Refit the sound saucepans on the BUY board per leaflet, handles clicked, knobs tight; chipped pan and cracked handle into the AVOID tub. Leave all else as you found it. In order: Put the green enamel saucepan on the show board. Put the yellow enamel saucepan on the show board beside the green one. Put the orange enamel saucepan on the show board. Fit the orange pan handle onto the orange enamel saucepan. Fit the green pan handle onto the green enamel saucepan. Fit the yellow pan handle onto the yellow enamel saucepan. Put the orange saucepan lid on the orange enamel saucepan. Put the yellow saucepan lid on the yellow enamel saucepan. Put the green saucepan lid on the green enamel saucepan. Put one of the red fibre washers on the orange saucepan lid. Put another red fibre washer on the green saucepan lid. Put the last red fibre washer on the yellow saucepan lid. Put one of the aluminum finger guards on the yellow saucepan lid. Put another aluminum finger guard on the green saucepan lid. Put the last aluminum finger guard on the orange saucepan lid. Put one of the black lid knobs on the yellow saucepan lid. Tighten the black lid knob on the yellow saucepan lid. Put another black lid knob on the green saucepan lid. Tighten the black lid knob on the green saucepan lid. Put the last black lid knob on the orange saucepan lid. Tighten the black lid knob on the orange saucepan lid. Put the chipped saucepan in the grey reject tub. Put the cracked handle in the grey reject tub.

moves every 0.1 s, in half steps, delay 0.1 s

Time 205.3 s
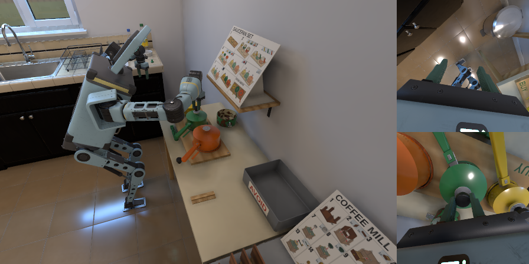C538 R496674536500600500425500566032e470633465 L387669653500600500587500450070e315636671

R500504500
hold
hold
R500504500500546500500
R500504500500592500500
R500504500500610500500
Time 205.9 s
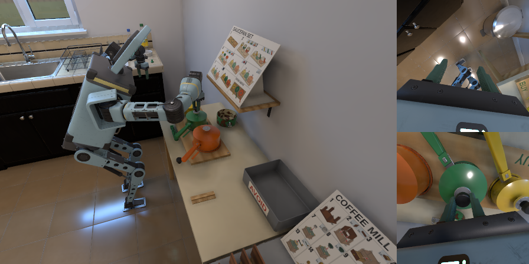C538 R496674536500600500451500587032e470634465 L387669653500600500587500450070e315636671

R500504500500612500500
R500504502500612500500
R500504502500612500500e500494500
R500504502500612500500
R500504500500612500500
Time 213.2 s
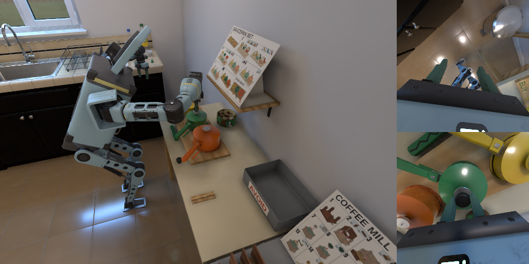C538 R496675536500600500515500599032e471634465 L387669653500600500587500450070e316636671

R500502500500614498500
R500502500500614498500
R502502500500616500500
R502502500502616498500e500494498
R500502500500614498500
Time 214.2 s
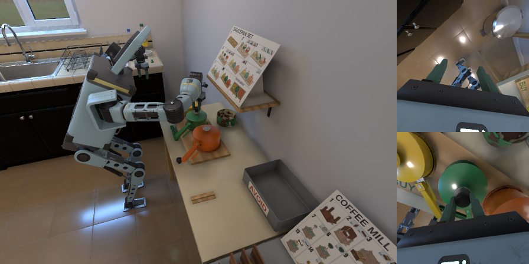C538 R496675536499600500573501431032e471634465 L387669653500600500587500450070e316636671

R502502500500616498500
R502502500498616498500
R500502500498614498500
R500502500498614498500
R500502500498614500500
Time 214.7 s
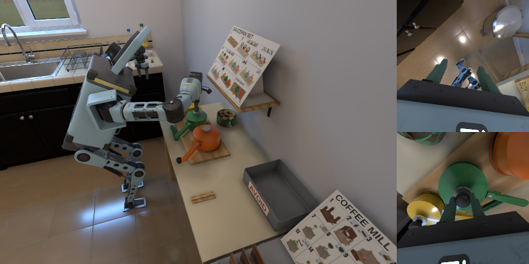C538 R496675536500600501462501408032e470633464 L387669653500600500587500450070e316636671

R500502500498614500500
R500502500498616500500
R500502500500616500500e500490502
R500502500500612500500
R500502500500580500500
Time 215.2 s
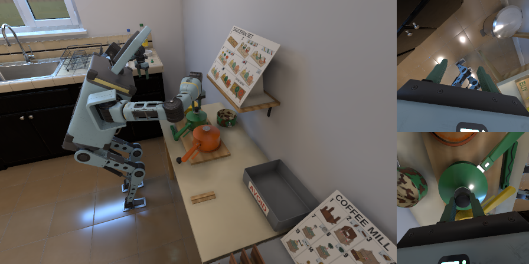C538 R496675536500600500402500480032e470631464 L387669653500600500587500450070e316636671

R500502500500534500500
hold
hold
R500502500500500500511
hold
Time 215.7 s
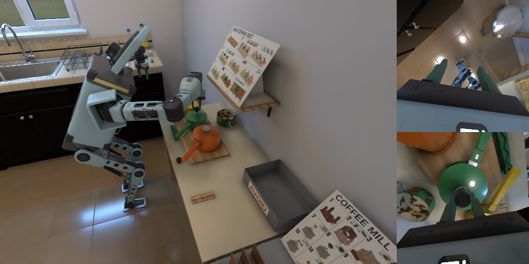C538 R496675536500600500400500495042e470631464 L387669653500600500587500450070e316636671

hold
hold
R500500500500484500500
R500500500500440502500
R500500500500402502500
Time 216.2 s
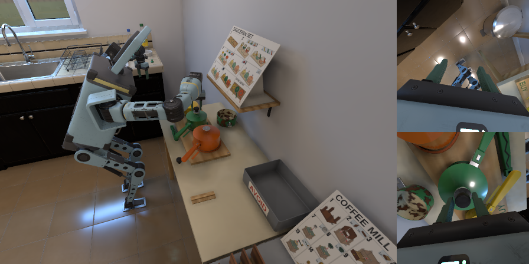C538 R496675536500600500403500475043e470632465 L387669653500600500587500450070e316636671

R500500500500388500500
R500500500500386500500
R500500500500386500500
R500500500500386500500
R500500500500386500500
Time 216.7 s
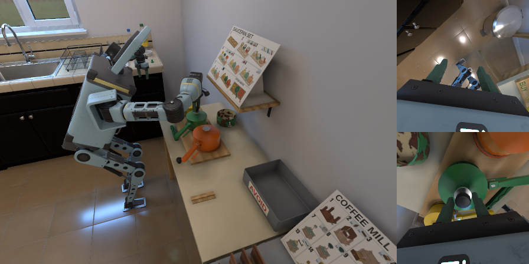C538 R496675536500600500476500403043e470633465 L387669653500600500587500450070e316636671

R500500500500386500500e500496500
R500500500500386500500
R500500500500386500500
R500500500500386500500
R500500500500386500500
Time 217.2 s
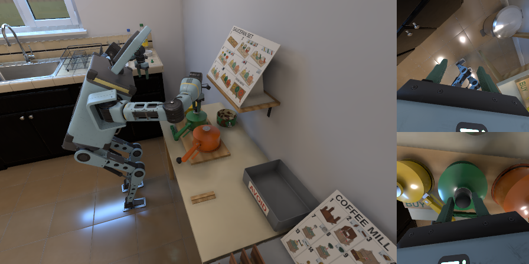C538 R496675536500600500582500443043e470634465 L387669653500600500587500450070e316636671

R500500500500384500500
R500500500500384500500
R500500500500386500500
R500500500500386500500
R500500500498386500500
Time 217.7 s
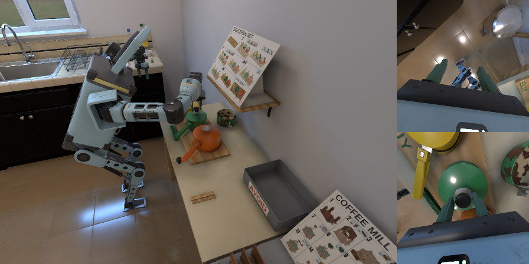C538 R496675536501600501588499547043e471635464 L387669653500600500587500450070e316636671

R500500500498386500500e500496500
R500500500500386502500
R500500500500386502500
R500500500500386500500
R500500500500386500500
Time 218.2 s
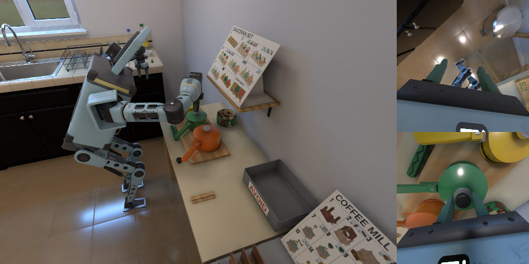C538 R496675536500600501510499599043e471635465 L387669653500600500587500450070e316637671

R500500500500386500500
R500500500500386500500
R500500500498384500500e500494502
R500500500498400500460
R500500500500444500460
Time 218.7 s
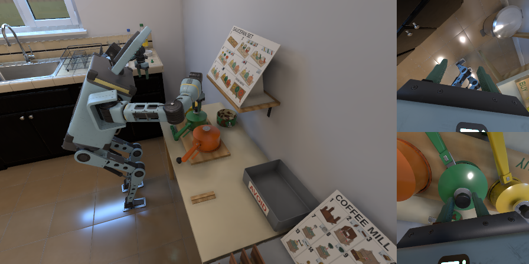C538 R496675536500600500419500558034e471635465 L387669653500600500587500450070e316637671

R500500500500482500466
hold
R500500500500516500500
R500500500500560500500
R500500500500598500500
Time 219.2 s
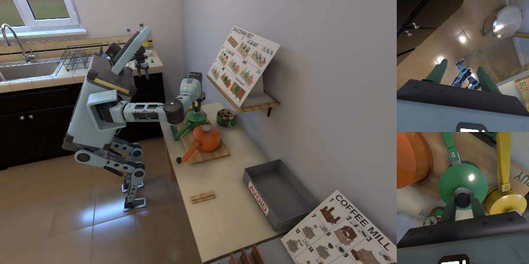C538 R496675536500600500427500568032e471635465 L387669653500600500587500450070e316637671

R500500500500612500500
R500500500500614500500
R500502500500614500500e500496500
R500502500500614498500
R500502500500614498500
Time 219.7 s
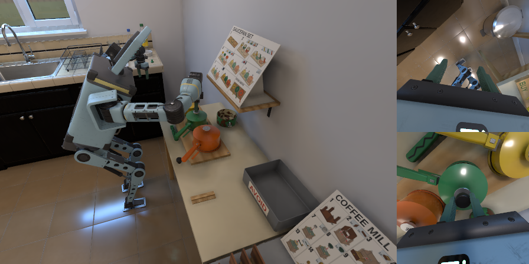C538 R496675536500600500525500597031e471635465 L387669653500600500587500450070e316637671

R500502500500614500500
R500502500502614500500
R500502500502616498500e500496498
R500502500500616498500
R500502500500614498500
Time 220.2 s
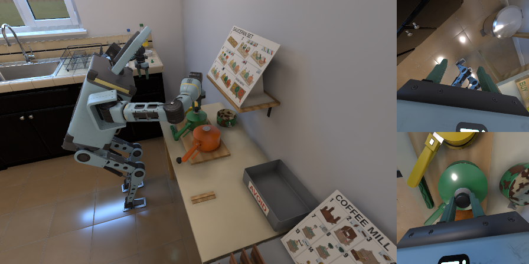C538 R496675536500600500598500522031e471634465 L387669653500600500587500450070e316637671

R500502500500614498500
R500502500500614498500
R500502500500614498500e498496494
R500502500500614498500
R500502500498614498500
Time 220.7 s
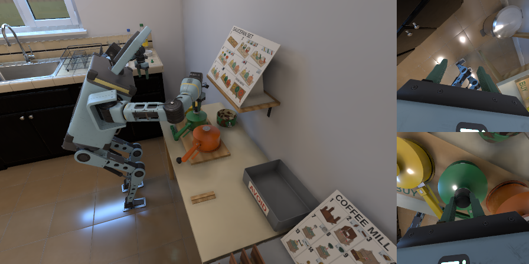C538 R496675536499600500556501417031e471634465 L387669653500600500587500450070e316637671

R500502500498616498500
R500502500498616498500
R500502500498614498500e500492502
R500502500498614498500
R500502500498614500500
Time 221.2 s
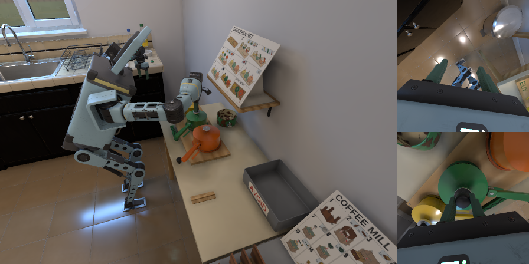C538 R496676536500600500462501408031e470633464 L387669653500600500587500450070e316637671

R500502500498614500500
R500502500500614500500
R500502500500616500500e500492502
R500504500500602502500
R500504500500556502500
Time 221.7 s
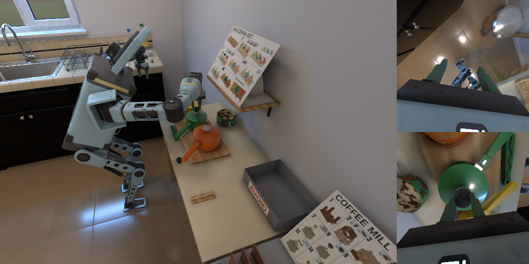C538 R496676536500600500400500492031e470632464 L387669653500600500587500450070e316636671

R500502500500516500500
hold
hold
R500502500500500500511
hold
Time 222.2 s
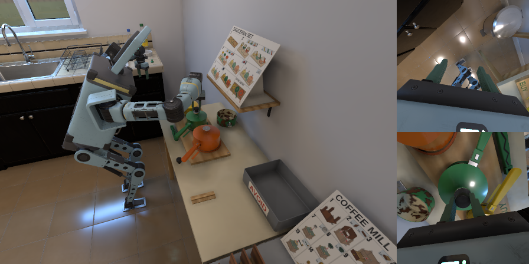C538 R496676536500600500400500495040e470632464 L387669653500600500587500450070e316636671

hold
hold
R500500500500484500500
R500500500500442502500
R500500500500402502500
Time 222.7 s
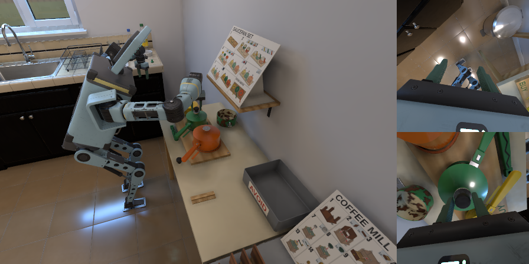C538 R496676536499600500406499466042e470632464 L387669653500600500587500450070e316636671

R500500500500386500500
R500498500500386500500
R500498500500386500500
R500500500500384500500
R500500500500384500500
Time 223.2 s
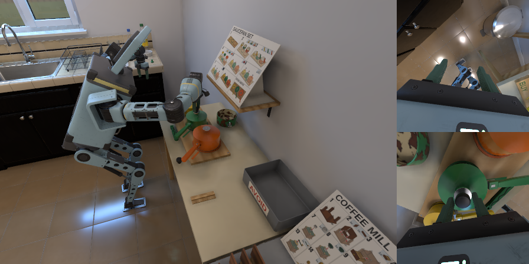C538 R496676536500600500477500403042e470634465 L387669653500600500587500450070e316636671

R500500502500384500500e500498500
R500500502500384500500
R500500500500386500500
R500500500500386500500
R500500500500384500500
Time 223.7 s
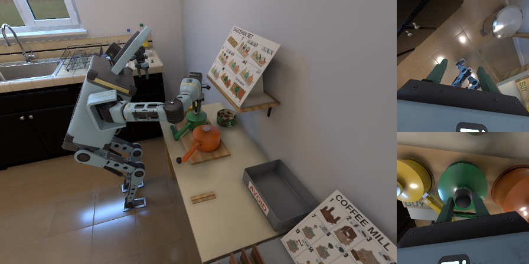C538 R496676536500600500583500444042e471634465 L387669653500600500587500450070e316637671

R500498500500384500500
R500498500500386500500
R500500500500386500500e500496500
R502500500500400500483
R502500500500442500500
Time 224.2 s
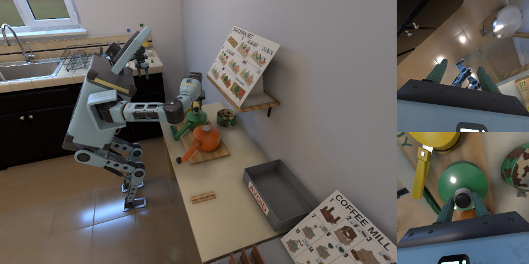C538 R496675536501600501594499535035e471634464 L387669653500600500587500450070e316636671

hold
hold
R500502500500516500500
R500506500500558500500
R500510500500598500490
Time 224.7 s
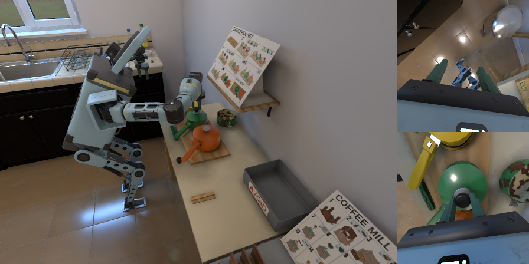C538 R496675537501600500597499524032e471634465 L387669653500600500587500450070e316636671

R500512500500614500500
R500514500500618500500e500498500
R498514500500618500500
R498516500500618500500
R498516500500618500500
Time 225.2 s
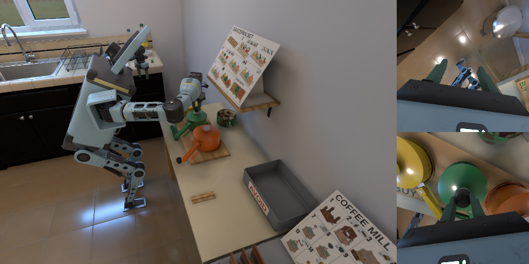C538 R497675536501600500565500424032e471633465 L387669653500600500587500450070e316636671

R498518500500612502500
R498518500500594502500
R498518500500580502500
R498518500500576502500
R498518500500576502500e500502498
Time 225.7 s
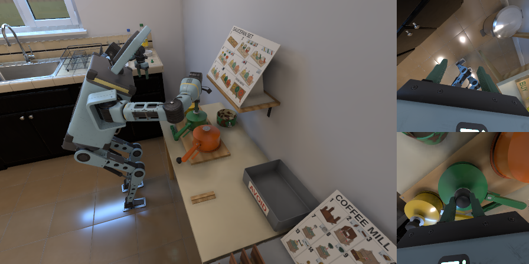C538 R497675536501600500484500401032e471634465 L387669653500600500587500450070e316636671

R498518500500574502500
R498518500500574502500
R498518500500576500500
R498518502500572500500
R498518500500554502500
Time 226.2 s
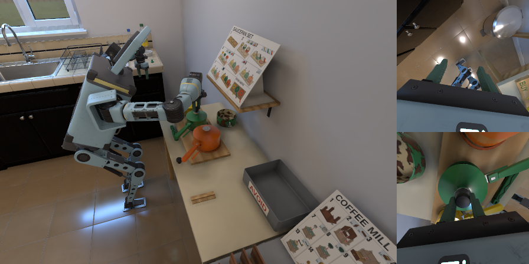C538 R496676537501600500423500437032e471633465 L387669653500600500587500450070e316637671

R500518498500534502500
R500518498500528502500
R500518498500528502500
R502518498498528502500
R502518498498524500500
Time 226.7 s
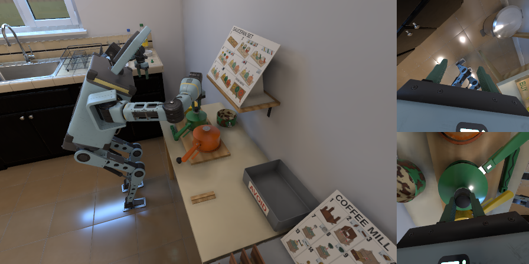C538 R496676537500600500411500455032e471633465 L387669653500600500587500450070e316637671

R500518498498514500500
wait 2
R500512498
R500510498500504502514
R500508498
hold
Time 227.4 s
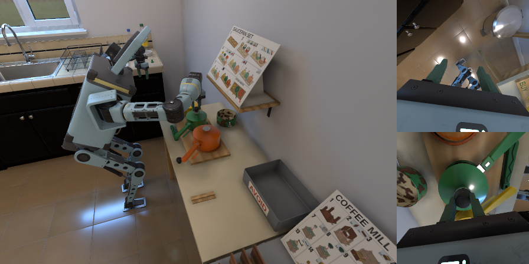C538 R496676537500600500408500460046e471634464 L387669653500600500587500450070e316637671

hold
R500496500
R500474500
R500454494500496500500
R493464472498470500500
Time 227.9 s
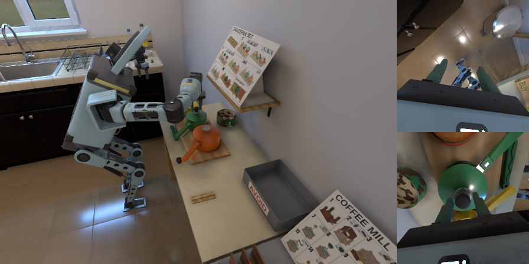C538 R496671536500600500409500460046e470631465 L387669653500600500587500450070e316637671

R484488446498442500500
R482508427500426500500e486502428
R480518421500420502500
R478522421500418502500
R478522423498416502500
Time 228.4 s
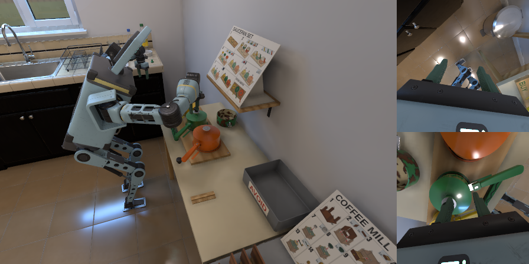C538 R492672519500600500447500415046e466633446 L387669653500600500587500450070e316636671

R480522423498416500500
R480522421500416500500
R480522421500418502500
R478522423498418502500
R478522423498416500500
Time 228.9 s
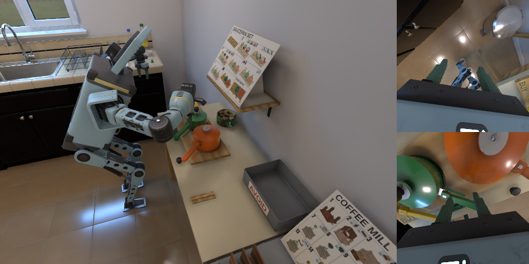C538 R485679496501600499532499405046e456638426 L387669653500600500587500450070e316636671

R480522421500416500500e444506430
R478524417500418502500e438500432
R476526413500418502500
R478526417500416500500
R480526421500416500500
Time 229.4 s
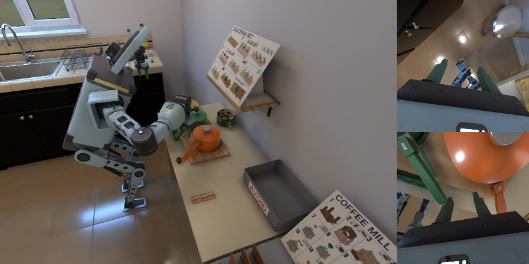C538 R480685475501600500586499449046e438639408 L387669653500600500587500450070e316636671

R480526429498416502500
R482528435498416500500
R482532433500418500500
R482534433500424502500
R487534452500444500500
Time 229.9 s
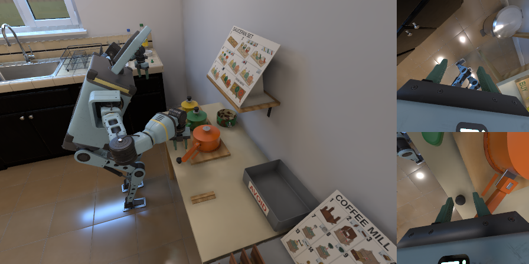C538 R475693456501600501597499525046e420638398 L387669653500600500587500450070e316636671

R495530474500468500500
R498518490500486500500
R500506498
hold
hold
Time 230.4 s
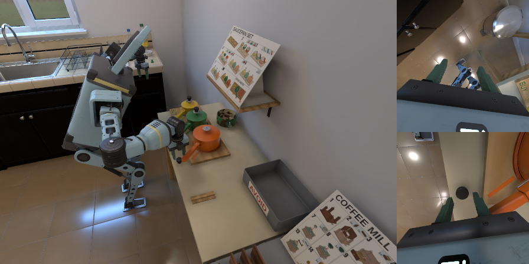C538 R473698451501600501589498545046e417638397 L387669653500600500587500450070e316636671

hold
R498516502498498502500
R496532504498496504500
R498536502
R498530500
R498518500
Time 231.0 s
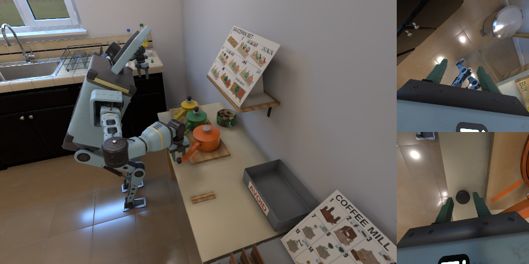C538 R473705451499600500588501547046e419639397 L387669653500600500587500450070e316636671

R500506500
hold
R500500500500500500460
R500500500500500500460
R500500500500500500460
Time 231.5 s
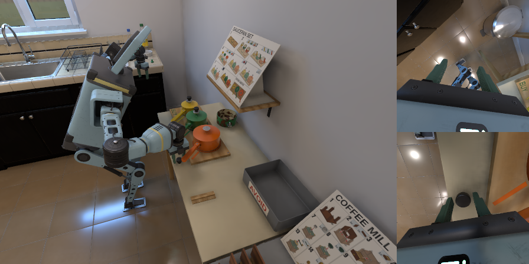C538 R473706451500600500588501547032e419639397 L387669653500600500587500450070e316636671

R500500500500500500467
hold
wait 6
R500476502
R504448504500494500500
R518426514500464500500
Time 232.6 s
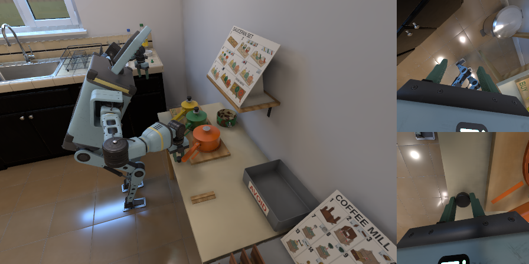C538 R473701452500600500588500548032e419639397 L387669653500600500587500450070e316636671

R533414529500434500500
R555420548500424500500
R570434562500426500500e593496551
R580444572500430500500
R584448574500430500500
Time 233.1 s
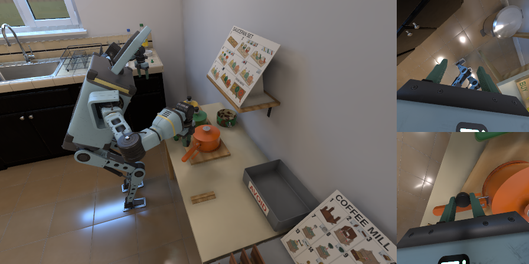C538 R489680465500600500539500592032e438638408 L387669653500600500587500450070e316637671

R582454574500426500500
R582454572500426498500
R580454572500428498500
R576458568500432498500
R555480550500448498500
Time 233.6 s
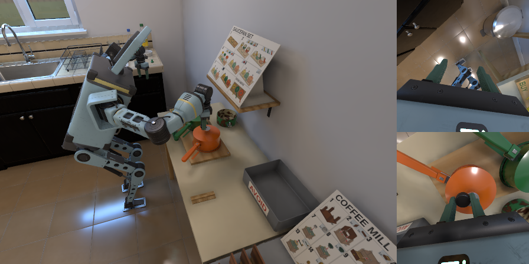C538 R511668485499600501471499596032e459634432 L387669653500600500587500450070e316636671

R533502527500468498500
R516510508500486498500
R504506502
hold
R500502500500500500500
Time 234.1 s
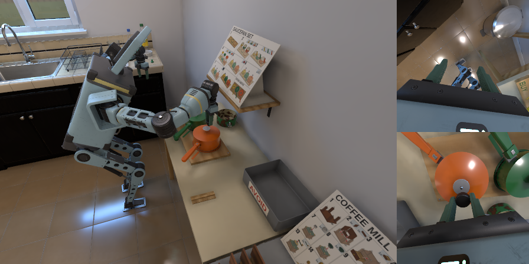C538 R515668489500600500457500591032e462634437 L387669653500600500587500450070e316636671

hold
hold
hold
R486508494
R474516487
R480518489e487502476
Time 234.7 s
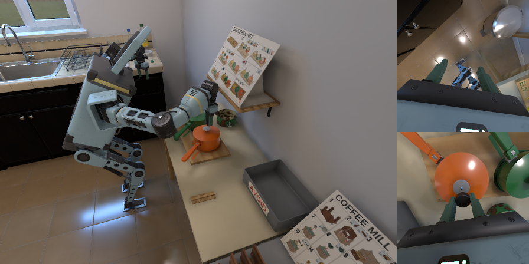C538 R513670488500600500457500590032e460635434 L387669653500600500587500450070e316637671

R494516496
R500510500
hold
hold
R500504500500546500500
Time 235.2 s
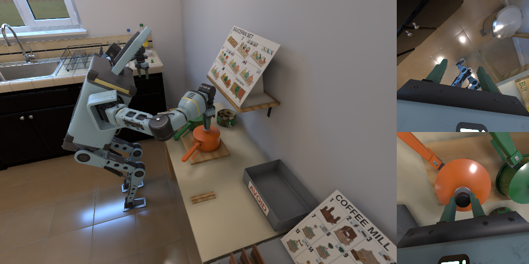C538 R512672487500600500457500590032e460635432 L387669653500600500587500450070e316637671

R500504502500594500500
R500504502502610500500
R500504502502612500500
R500504502500612500500
R500504502500612500500e498496498
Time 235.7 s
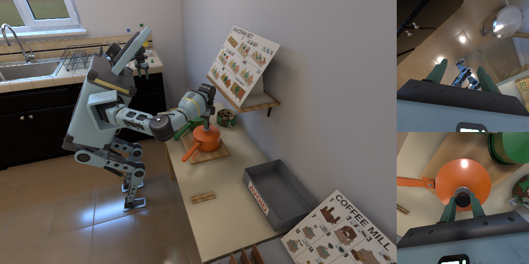C538 R512672487500600500542500591032e460636433 L387669653500600500587500450070e316637671

R500504502500612498500
R500504502500612498500
R502504502500612498500
R502504502500612498500
R502504502500612498500
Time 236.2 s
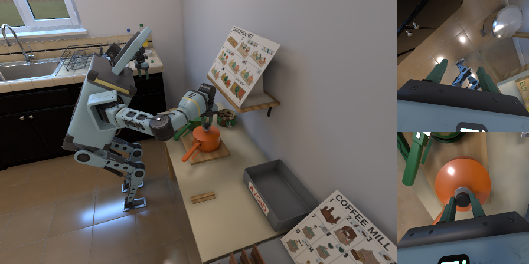C538 R512672487499600500600501508032e460636433 L387669653500600500587500450070e316637671

R502504502500612498500e498496498
R502504502500612498500
R502504500500612498500
R502504500498612498500
R502504500498612498500
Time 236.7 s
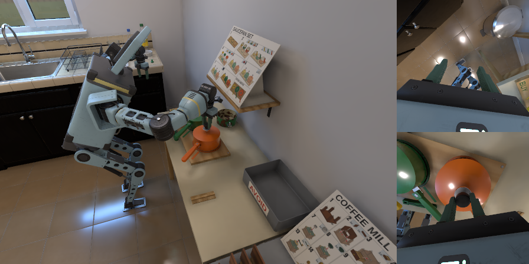C538 R512672487499600501555501417032e460635433 L387669653500600500587500450070e316637671

R502504500498612498500
R502504500498612498500e502496502
R502504500498612500500
R500504500498610500500
R500504498496610500500
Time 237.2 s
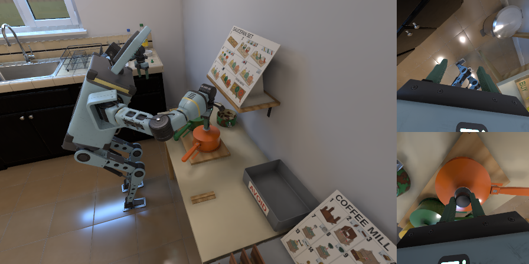C538 R512672487500600501445501416032e460636433 L387669653500600500587500450070e316636671

R500504498498612500500
R500504500498612502500e498496498
R500504500498612502500
R500504500498612502500
R500504500498604502500
